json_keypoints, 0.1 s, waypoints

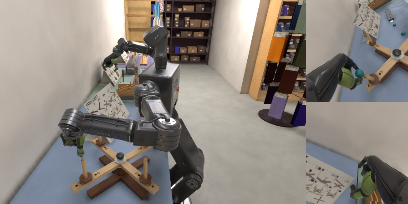R 461 -264 375, 1 1 -100, 100 0 1, 39, tips 15 10 115, 15 84 115, 6 43 74, -10 41 66, -21 39 60. L 232 476 263, -1 0 -100, -71 70 0, 12, tips 15 -28 124, 15 -66 125, 7 -45 63, -10 -43 56, -22 -42 51. Base. Camera -212 1007 772, 24 -88 -42, -96 -27 1
{"right": {"points": [460.5, -264.7, 495.3, 432.1, -263.6, 375.1, 490.9, -263.4, 375.6], "thumb": [15.0, 9.7, 115.2], "index": [14.8, 83.7, 115.5], "middle": [6.1, 43.5, 74.5], "ring": [-9.6, 40.7, 65.8], "little": [-21.4, 38.7, 59.7]}, "left": {"points": [232.3, 476.0, 383.0, 220.3, 486.8, 263.0, 242.9, 464.3, 263.0], "thumb": [15.1, -28.4, 124.2], "index": [15.3, -65.7, 125.2], "middle": [6.9, -44.9, 62.7], "ring": [-10.5, -43.2, 55.7], "little": [-22.0, -41.8, 50.9]}, "base": [0.0, 0.0, 0.000]}

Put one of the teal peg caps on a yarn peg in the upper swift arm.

{"right": {"points": [459.8, -264.4, 495.7, 431.4, -263.3, 375.5, 489.6, -263.1, 375.9], "thumb": [15.2, 10.6, 114.3], "index": [14.9, 82.5, 115.5], "middle": [6.1, 43.5, 74.6], "little": [-21.2, 38.6, 59.8]}, "left": {"points": [228.4, 476.2, 360.7, 220.9, 483.4, 240.7, 234.9, 469.1, 240.6], "thumb": [16.1, -39.9, 121.2], "index": [16.2, -54.5, 122.3], "ring": [-10.7, -43.6, 55.4], "little": [-21.3, -41.1, 51.0]}, "base": [-0.2, -0.2, 0.000]}
